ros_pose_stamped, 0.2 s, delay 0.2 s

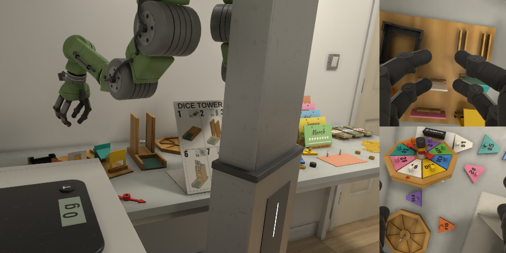R 174 -530 314, 9 -33 -94, -97 18 -16, 126, tips 18 -74 147, 18 74 147, -18 74 147, -18 -74 147. L 537 110 178, 36 -7 -93, -2 -100 7, 23, tips 19 20 147, 18 -20 146, -18 -20 147, -18 20 146. Base. Camera -417 687 460, 59 -77 -26, -78 -62 6
right_pose: {position: {x: 0.1744, y: -0.5299, z: 0.3138}, orientation: {x: 0.620, y: -0.765, z: 0.157, w: 0.068}}
right_gripper: {position: 0.1261}
right_thumb: {thumb_x: 0.0184, thumb_y: -0.0739, thumb_z: 0.1467}
right_index: {index_x: 0.0184, index_y: 0.0737, index_z: 0.1467}
right_middle: {middle_x: -0.0184, middle_y: 0.0737, middle_z: 0.1467}
right_ring: {ring_x: -0.0184, ring_y: -0.0737, ring_z: 0.1467}
left_pose: {position: {x: 0.5374, y: 0.1098, z: 0.1778}, orientation: {x: 0.982, y: -0.003, z: 0.183, w: 0.038}}
left_gripper: {position: 0.0235}
left_thumb: {thumb_x: 0.0187, thumb_y: 0.0198, thumb_z: 0.1466}
left_index: {index_x: 0.0184, index_y: -0.0197, index_z: 0.1465}
left_middle: {middle_x: -0.0184, middle_y: -0.0201, middle_z: 0.1467}
left_ring: {ring_x: -0.0184, ring_y: 0.0201, ring_z: 0.1464}
base: {forward: 0.0000, left: 0.0000, turn_left: 0.000}

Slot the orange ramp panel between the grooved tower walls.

right_pose: {position: {x: 0.1741, y: -0.5298, z: 0.3139}, orientation: {x: 0.620, y: -0.765, z: 0.158, w: 0.068}}
right_index: {index_x: 0.0184, index_y: 0.0736, index_z: 0.1467}
right_middle: {middle_x: -0.0184, middle_y: 0.0736, middle_z: 0.1467}
left_pose: {position: {x: 0.4811, y: 0.1853, z: 0.1460}, orientation: {x: 0.992, y: 0.076, z: 0.103, w: 0.015}}
left_gripper: {position: 0.0236}
left_thumb: {thumb_x: 0.0187, thumb_y: 0.0194, thumb_z: 0.1463}
left_index: {index_x: 0.0184, index_y: -0.0198, index_z: 0.1464}
left_middle: {middle_x: -0.0184, middle_y: -0.0193, middle_z: 0.1469}
left_ring: {ring_x: -0.0184, ring_y: 0.0199, ring_z: 0.1463}
